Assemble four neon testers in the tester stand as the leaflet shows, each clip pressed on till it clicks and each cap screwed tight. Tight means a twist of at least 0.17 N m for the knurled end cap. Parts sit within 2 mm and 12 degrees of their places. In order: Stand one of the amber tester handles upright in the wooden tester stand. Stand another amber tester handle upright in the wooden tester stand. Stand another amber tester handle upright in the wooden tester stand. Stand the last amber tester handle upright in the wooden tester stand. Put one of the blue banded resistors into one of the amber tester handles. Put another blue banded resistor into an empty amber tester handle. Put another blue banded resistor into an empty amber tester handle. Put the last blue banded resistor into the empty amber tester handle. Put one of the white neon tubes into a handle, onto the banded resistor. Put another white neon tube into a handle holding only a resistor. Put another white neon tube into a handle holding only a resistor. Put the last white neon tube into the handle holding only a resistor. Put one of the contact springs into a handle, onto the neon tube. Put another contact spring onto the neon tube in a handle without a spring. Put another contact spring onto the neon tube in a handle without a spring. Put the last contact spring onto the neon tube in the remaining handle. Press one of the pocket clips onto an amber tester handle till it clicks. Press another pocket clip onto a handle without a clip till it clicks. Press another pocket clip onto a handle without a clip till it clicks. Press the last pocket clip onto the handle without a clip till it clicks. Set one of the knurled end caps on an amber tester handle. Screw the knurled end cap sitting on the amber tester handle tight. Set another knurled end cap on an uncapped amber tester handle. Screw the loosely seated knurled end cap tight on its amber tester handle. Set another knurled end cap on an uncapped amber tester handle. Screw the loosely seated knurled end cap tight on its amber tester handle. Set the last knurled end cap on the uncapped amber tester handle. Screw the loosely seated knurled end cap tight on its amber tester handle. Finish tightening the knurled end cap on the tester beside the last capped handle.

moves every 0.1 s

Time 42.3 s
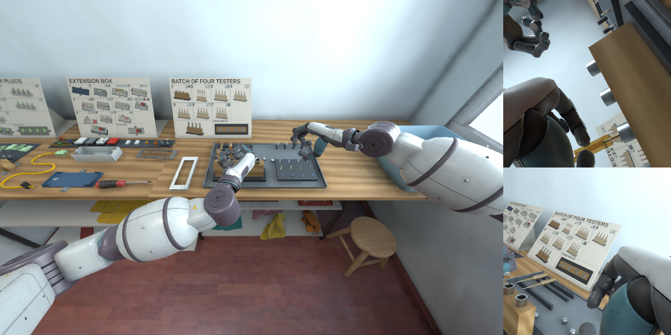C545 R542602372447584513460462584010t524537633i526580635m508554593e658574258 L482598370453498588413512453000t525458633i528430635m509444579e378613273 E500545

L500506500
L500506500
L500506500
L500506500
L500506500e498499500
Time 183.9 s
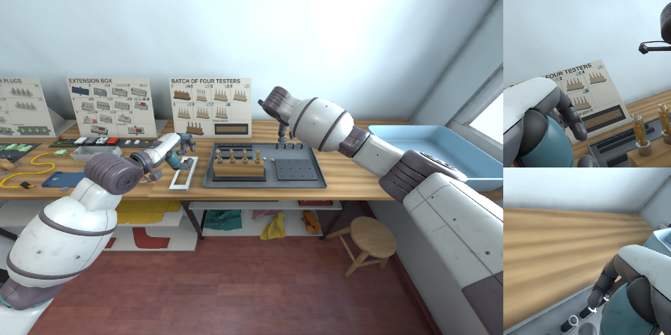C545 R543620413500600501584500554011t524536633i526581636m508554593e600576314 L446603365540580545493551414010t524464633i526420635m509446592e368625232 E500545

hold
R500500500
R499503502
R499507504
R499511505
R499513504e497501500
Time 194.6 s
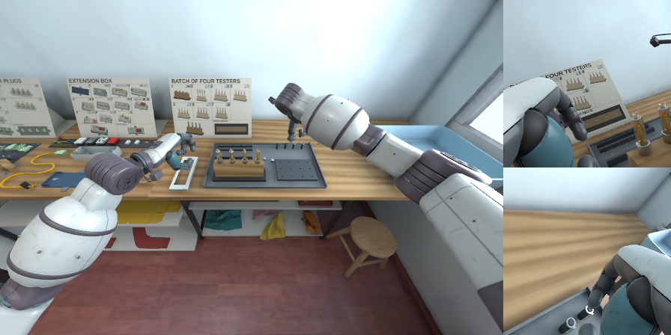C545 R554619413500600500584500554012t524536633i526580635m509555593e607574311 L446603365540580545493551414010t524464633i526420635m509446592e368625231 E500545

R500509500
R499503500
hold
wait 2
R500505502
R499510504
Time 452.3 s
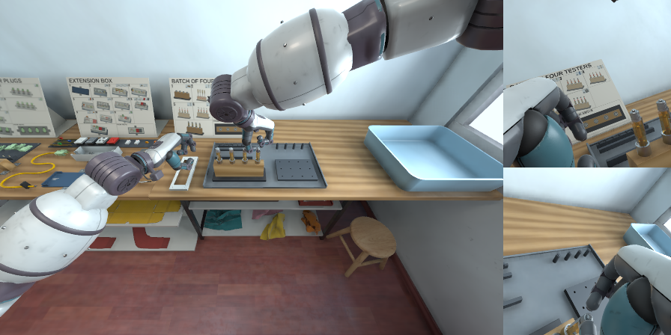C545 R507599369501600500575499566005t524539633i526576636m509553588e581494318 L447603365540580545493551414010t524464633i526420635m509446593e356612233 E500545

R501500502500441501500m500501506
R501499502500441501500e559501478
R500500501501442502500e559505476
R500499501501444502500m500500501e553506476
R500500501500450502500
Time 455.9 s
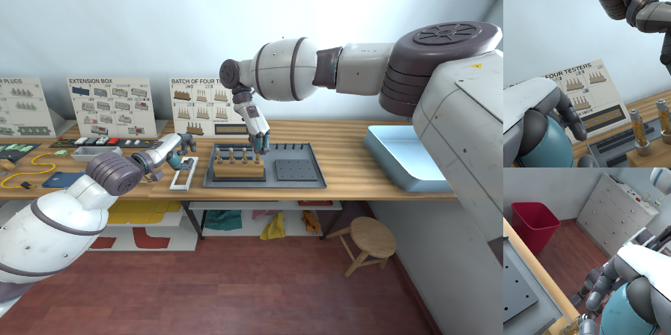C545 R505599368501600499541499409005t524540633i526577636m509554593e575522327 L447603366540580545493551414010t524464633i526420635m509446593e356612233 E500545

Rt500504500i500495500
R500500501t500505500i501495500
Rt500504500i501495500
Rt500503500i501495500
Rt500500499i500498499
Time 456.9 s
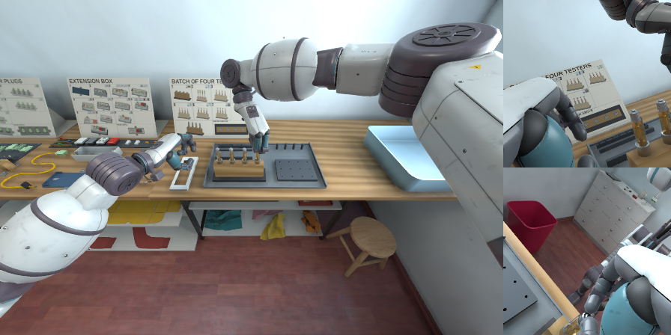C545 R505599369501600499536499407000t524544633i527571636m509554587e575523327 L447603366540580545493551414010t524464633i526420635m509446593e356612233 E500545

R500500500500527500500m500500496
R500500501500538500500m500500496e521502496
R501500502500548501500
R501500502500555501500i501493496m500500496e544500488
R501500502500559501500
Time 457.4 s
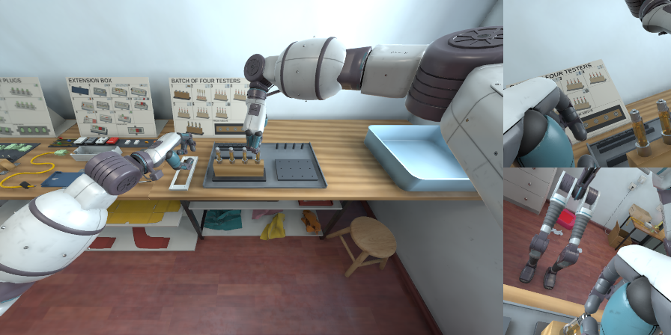C545 R504598369502600499461500408000t524544634i527571636m509554581e587523324 L447603365540580545493551414010t524464633i526420635m509446593e356612233 E500545

R501500502500561502500e557494478 Le500499500
R501500501500561503500m500501498e560490474
R502500501501560502500e555481470
R502499500501556502500e546474470
R501500500501552502500
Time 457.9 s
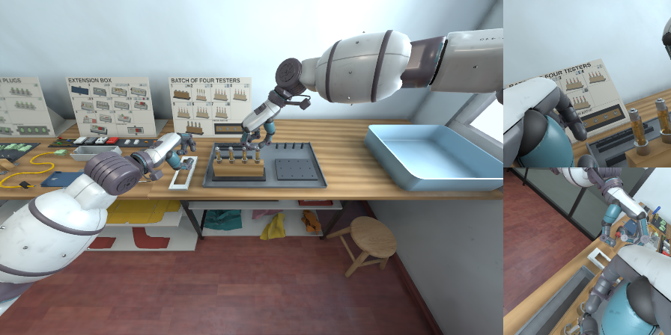C545 R505598370502600498401502485000t524544634i527571636m509555579e612515312 L447603365540580545493551414010t524464633i526420635m509446593e355612233 E500545

R500499500501547503500e519457476
R500501499501540502500
R500500499501534501500e488441484
R498500499501531501500
R499500499501527501500
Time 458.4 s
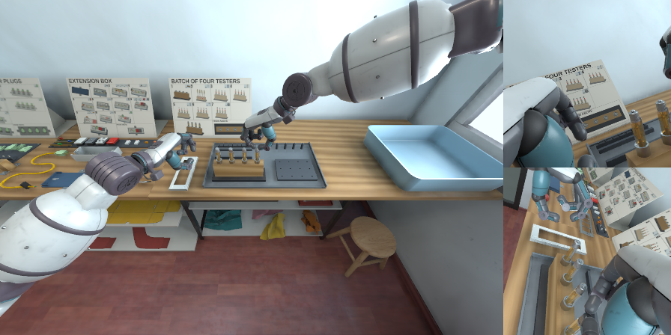C545 R505598370500600498412500548000t523544633i527571636m509555579e610489304 L446603365540580545493551414010t524464633i526420635m509446593e355612233 E500545

R499500498501520500500
R500500499501515499500e466461493
R500500499501512499500e481480496
R500500499501512500500e491490497
R500501499501512500500e492492498
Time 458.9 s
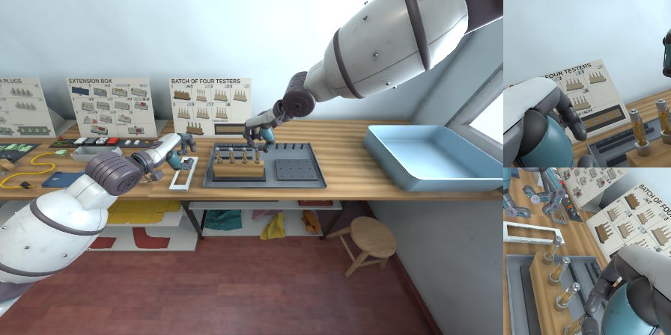C545 R506598370499600499427500569000t523544633i527571636m509555579e598473301 L446603365540580545493551414010t524464633i526420635m509446593e355611233 E500545

R499500500500512500500
R499501500500512499500
R499500500500512499500e510510502
R499500500501512500500
R500501500501519500500e525530507
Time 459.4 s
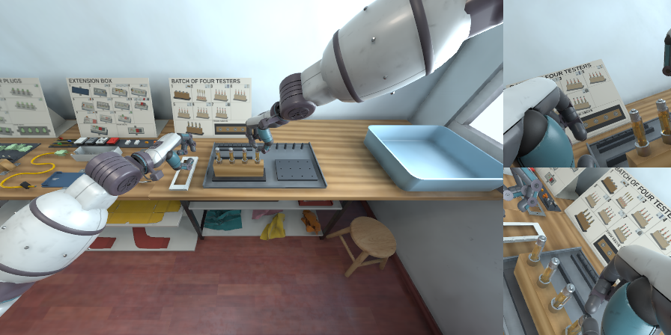C545 R506598370499600499444500583000t522544634i527571636m509555579e600475301 L447603365540580545493551414010t524464633i526420635m509446593e355612233 E500545

R500500500501530499500e518530510
R500500500500539500500
R500500500501546500500e475505515
R499500498501553499500e455494518
R499500498500559498500e442492520
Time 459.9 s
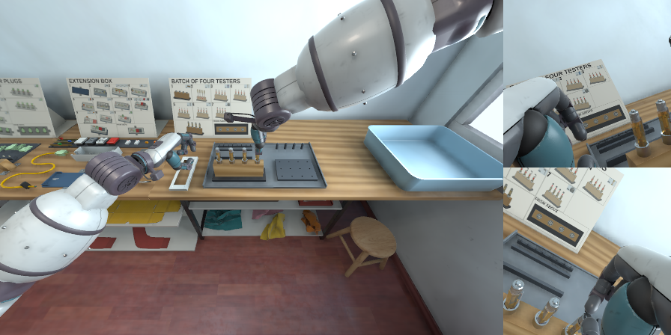C545 R507599369498600500517501598000t523544634i527571636m509555579e597482307 L447603365539580545493551414010t524464633i526420635m509446593e356612233 E500545

R499500498500560498500e438495520
R499500498500559498500
R498500498500557498500
R499501499499553498500e467531523
R499501499499549498500e482542523
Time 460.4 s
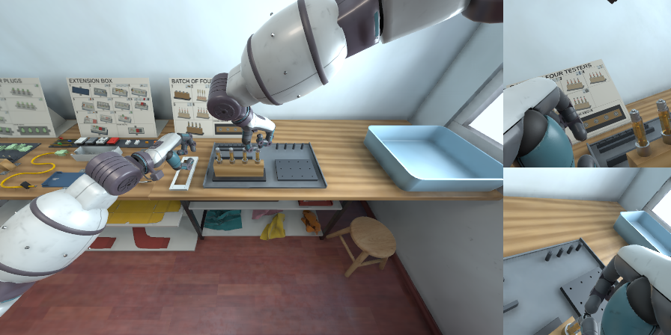C545 R507598369499600501588501548000t523544634i527571636m509555579e574487317 L447603366539580545493551414010t524464633i526420635m509446593e356612233 E500545

R500501499499542498500
R500501499499532498500
R499500499499521498500
R499500499499512499500
R500500500500506500500
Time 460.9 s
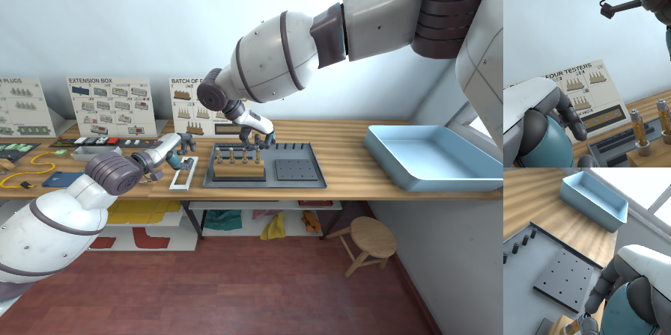C545 R506598368501600500600499498000t524544634i527571636m509555579e569497322 L447603365540580545493551414010t524464633i526420635m509446593e356612233 E500545

R501500501500503500500
hold
R500500500
hold
Rt502506497i501495497m500501500
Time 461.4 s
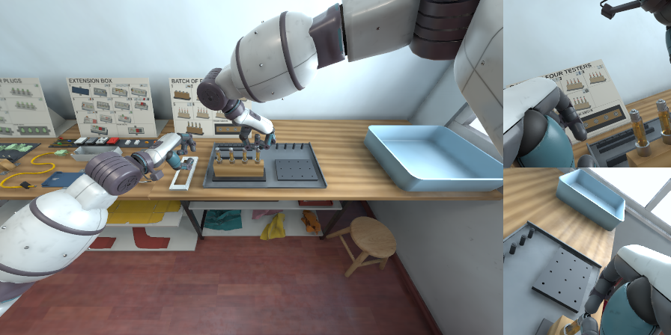C545 R506598368501600500600499497000t524544634i527571636m509555579e569497322 L447603365540580545493551414010t524464633i526420635m509446593e356612233 E500545

R500500500500503500500t500502499i500498499m500501500
R500500500500506500500t500499500i500501500m500499500
R500500500500503500500m500499500
R500500500500496500500t500498500i500502500
R500500500500485500500t500497500i499504500m500499505
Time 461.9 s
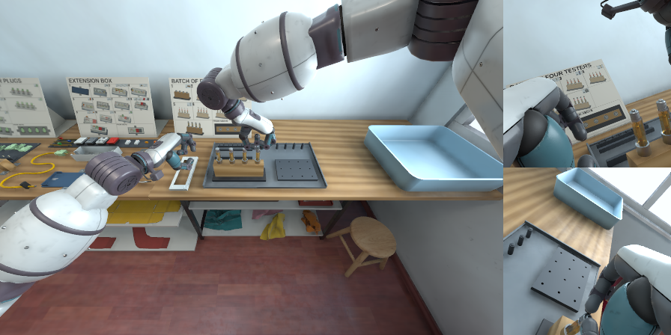C545 R506598368501600500600499494000t524543634i527572636m509555579e569498322 L447603365540580545493551414010t524464633i526420635m509446593e356612233 E500545

R501500500500475500500i499504500m500500507
R501500501500462500500m500501509e518487492
R502499501500453500500m500500508
R501499501500446500500m500500506e537484485
R501499501500443501500e547487482
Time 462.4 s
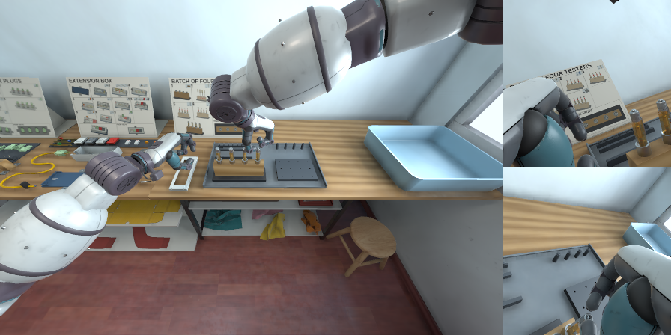C545 R507599369502600499575499566005t524540634i526576636m509554591e579492318 L447603365540580545493551414010t524464633i526420635m509446593e356611233 E500545

R501499501501441501500m500500502
R501499501501441501500e559499478
R500500501500441502500e560504476
R500500501500442502500e556507476
R500499501500449502500
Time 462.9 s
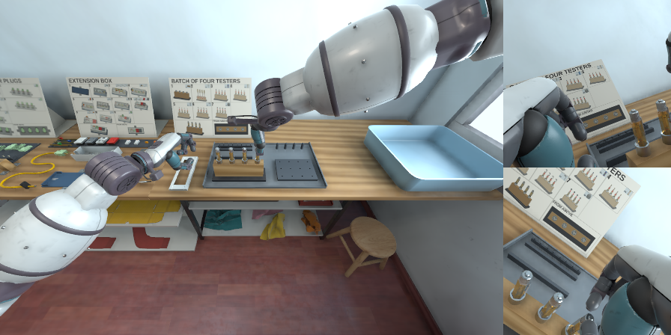C545 R506599369502600500483501599005t524540634i526576636m509554593e605491308 L447603365540580545493551414010t524464633i526420635m509446593e355612233 E500545

R500499501500457502500e531504484
R499500501499461502500e515493487
R499500501499467502500e506489491
R499499502500472502500
R499499501500476502500e514516499
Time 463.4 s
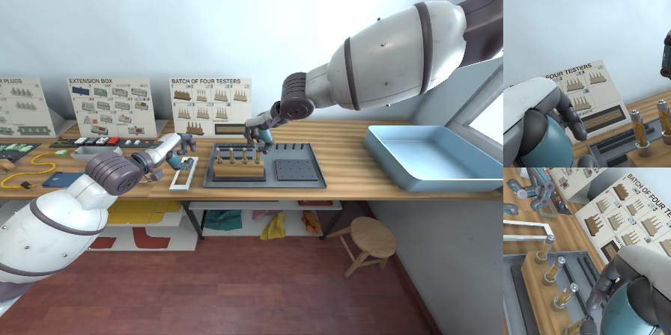C545 R506599370501600500431501572005t524540634i526576636m509554593e613489303 L447603366540580545493551414010t524464633i526420635m509446593e356612233 E500545

R500500501499477502500e522536502
R501501502499476501500e528551503
R501500502499474501500e525560505
R500500501499472501500e520565506
R500500500499471501500
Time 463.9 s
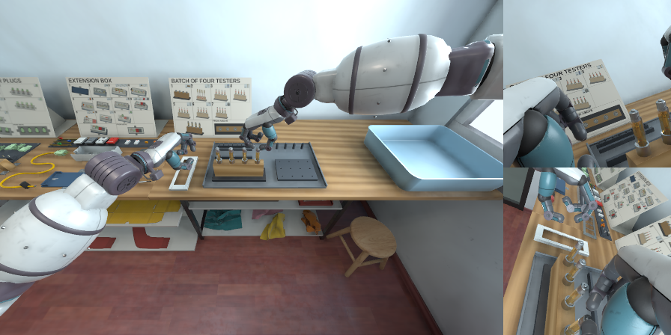C545 R505598370500600500406500534005t524540634i526576636m509554593e623513304 L447603365540580545493551414010t524464633i526420635m509446593e355611233 E500545

R500500500499470501500
R499500500499466500500
R498501500499460500500e481531517
R498501500499455500500
R498500500499449500500e458520527
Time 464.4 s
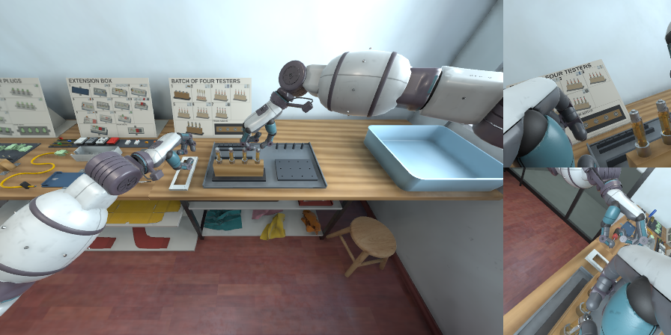C545 R505598370499600500403499476005t524540634i526576636m509554593e618531311 L447603365539580545493551414010t524464633i526420635m509446593e356611233 E500545

R498501499499444499500
R497500499499441498500e441506529
R497501498499441498500e438497527
R498499498499441498500e439489523
R499499498500443497500
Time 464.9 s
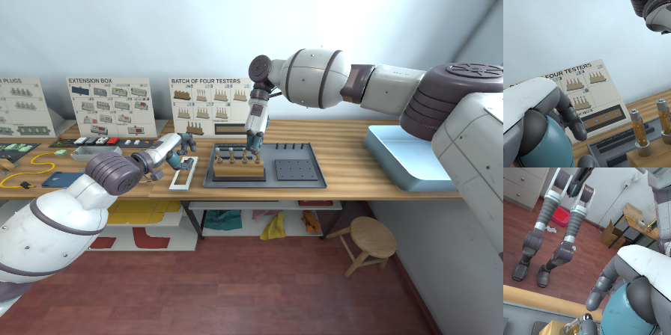C545 R505599369498600499468499405005t524540634i526576636m509554593e592534324 L447603365539580545493551414010t524464633i526420635m509446593e356612233 E500545

R499499498500449497500e454481512
R500499499500457497500e461465507
R501498500500468497500e471464503
R501499499500477498500
R501501499500486498500
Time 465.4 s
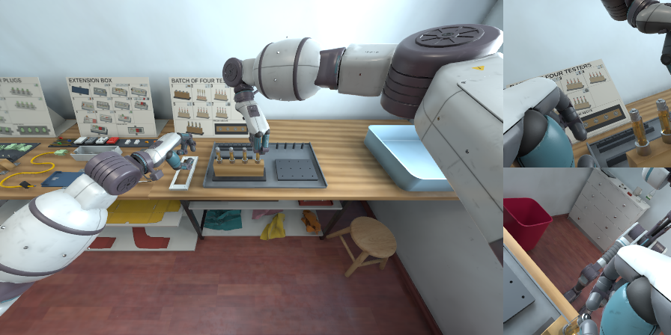C545 R505598368500600498538499407005t524540634i526576636m509554593e576523327 L447603365540580545493551414010t524464633i526420635m509446593e356611233 E500545

R501499501501493499500
R500500501501497499500
R500500500
hold
hold
Rt500501500i500498500
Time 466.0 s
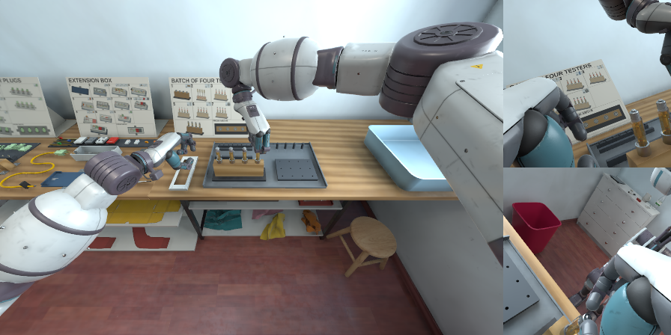C545 R505598368501600499542499409005t524540634i526576636m509554593e575522327 L447602365540580545493551414010t524464633i526420635m509446593e356611233 E500545

Rt501505500i501495500
Ri501494500
Rt500504500i501494500
Rt500499499i500497499
Rt501508495i502492495m500500499
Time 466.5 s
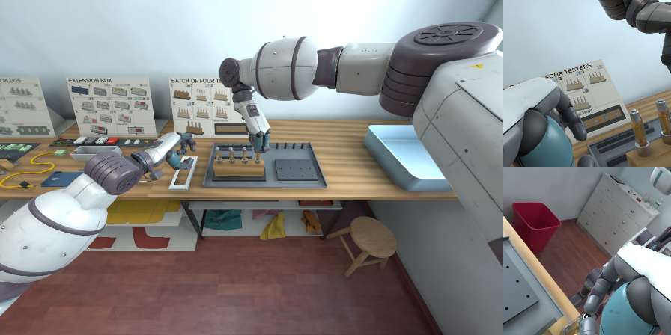C545 R505598368501600499542499409000t524543634i527571637m509554593e575522327 L447602365540580545493551414010t524464633i526420635m509446593e356611233 E500545

Rt503519489i504483488m500500496
Rt504528483i505475482
Rt505529482i506475482m500500496
R500500500500504500500t505530481i506474481m500500496
R500500500500509500500m500500496
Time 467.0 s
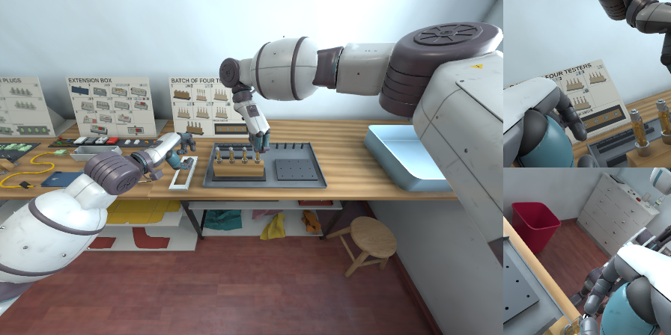C545 R505598368501600499540499408000t524543634i527571636m509554587e575522327 L447602365540580545493551414010t524464633i526420635m509446593e356611233 E500545

R500500500500517500500m500500496e505501500
R500500500500524500500
R500500501500534500500m500500496e518503497
R500501501500542501500e527504495
R500500502500550501500
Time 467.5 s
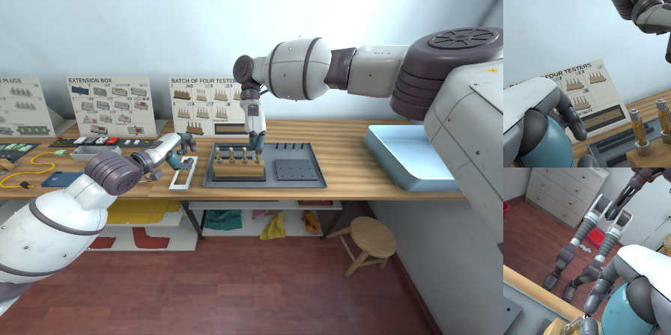C545 R505598369502600500493500400000t523544634i527571636m509554581e583523326 L447603365540580545493551414010t524464633i526420635m509446593e356611233 E500545

R501500502500555502500i506473480m500501498e549500485
R501500502500559502500
R501500501500560502500e558491475
R501500501500560502500e556485471 Le501500500
R501500501501559502500e550475469
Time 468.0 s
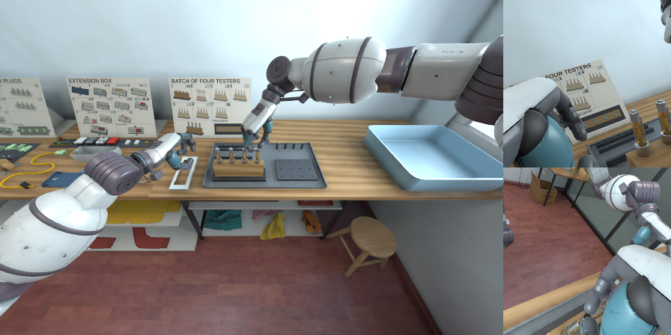C545 R505598370502600499412501452000t523544634i527571636m509555579e607520316 L446603365540580545493551414010t524464633i526420635m509446593e355612233 E500545

R501500500501554503500e539470471
R501500499501547503500
R500500499501542502500e508453480
R500500500501532501500
R499500499501522501500e489457490
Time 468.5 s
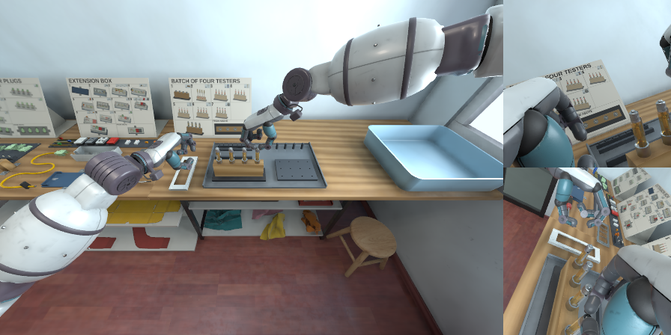C545 R505598370501600498404501529000t523544634i527571636m509555579e616500305 L447603365540580545493551414010t524464633i526420635m509446593e356612233 E500545

R499501499501516501500
R499501499501515501500
R500501499501515500500
R499501499501515499500
R499501499500516499500e463458494
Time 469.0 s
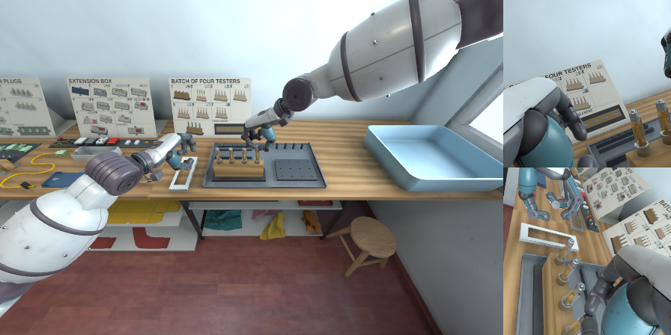C545 R505598370499600499415500552000t523544634i527571637m509555579e604480302 L446603365540580545493551414010t524464633i526420635m509446593e355612233 E500545

R500501499500515500500e473472495
R500501499500514500500e484484497
R500502499500513499500e488490498
R499502499500513499500e495497500
R499502500501513499500
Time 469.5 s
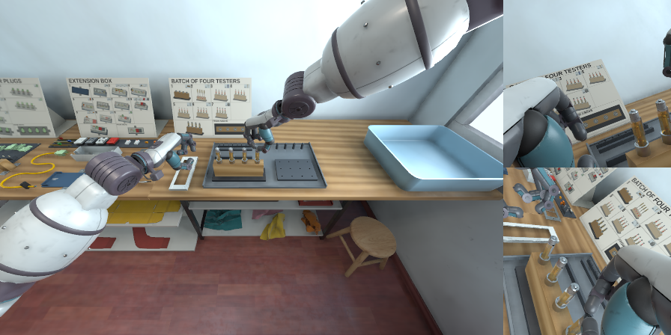C545 R506598370500600499432501574000t523544634i527571636m509555579e597472300 L447603365540580545493551414010t524464633i526420635m509446593e356612233 E500545

R500502500501513500500e516515503
R500502500501513500500e520522505
R500502500500515500500e521526506
R500503500500523499500e522536510
R500503500500532500500e519543514
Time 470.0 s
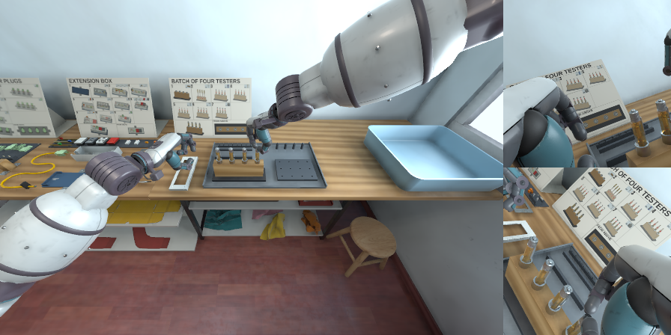C545 R506599370500600499455501589000t523544634i527571636m509555579e606483303 L447603365540580545493551414010t524464633i526420635m509446593e356612233 E500545

R501503500501533500500e512543516
R501504500501529499500e505537516
R500504499500524499500e498531515
R500504499500521499500
R500504499500519499500
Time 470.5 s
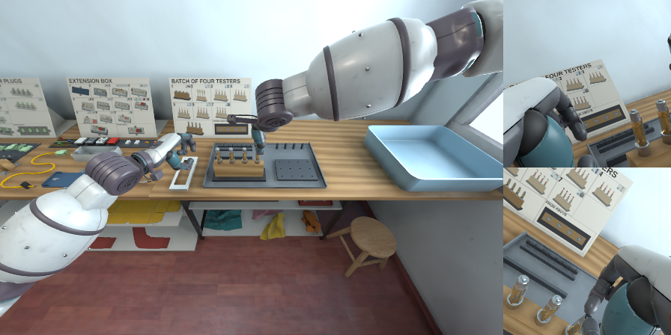C545 R506599369499600500502500600000t522544634i527571636m509555579e609499309 L447603365540580545493551414010t524464633i526420635m509446593e356612233 E500545

R500505500500519499500
R500505499500519499500
R500505499500519499500e478498510
R500506499500519499500t511529481i506473481e477498510
R500506499499519499500e478501510
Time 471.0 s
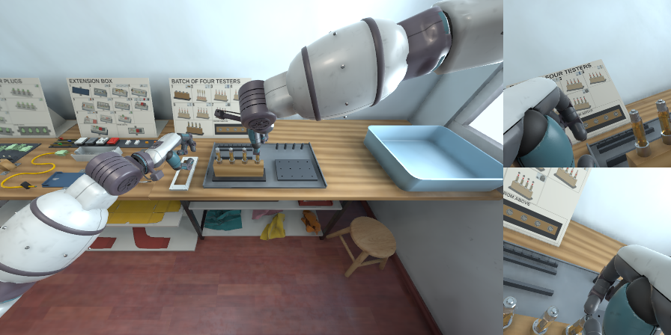C545 R506599369499600501530500595000t520544634i527571636m509555579e600498314 L447603366540580545493551414010t524464633i526420635m509446593e356612233 E500545

R500506499499519498500e478502510
R500506499499518498500e479501509
R500506499500514499500
R500506499500509499500
R501506499499507499500
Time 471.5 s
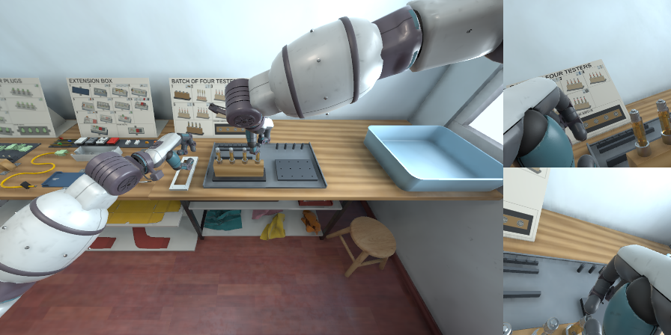C545 R506599369500600501556499583000t519544634i527571636m509555579e593498317 L447603366540580545493551414010t524464633i526420635m509446593e356612233 E500545

R500500501500499500500
hold
R501501500t513530480
hold
R500501500500501500500
